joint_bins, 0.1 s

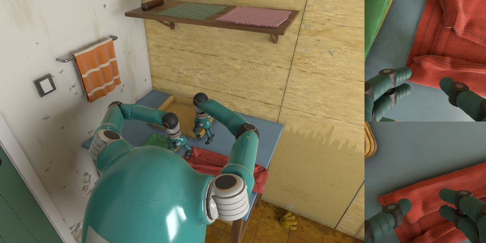R joints 106 19 -67 67 -100 99 -11, 523 57 868, -1 -9 -100, -16 -98 9, 33, tips 0 -26 146, 12 25 147, -12 25 147. L joints 83 59 -58 136 -106 92 24, 375 108 856, 14 -10 -98, 36 -92 15, 34, tips 0 26 146, 12 -25 147, -12 -25 147. Torso joints 414. Base. Camera -355 -358 1718, 68 42 -60, 50 -87 -4

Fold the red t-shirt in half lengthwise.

131 116 125 115 128 127 115 70 128 128 128 128 128 128 128 128 128 125 130 126 132 122 125 117 69 128 128 128 128 128 128 128 128 128 128 128 128 128
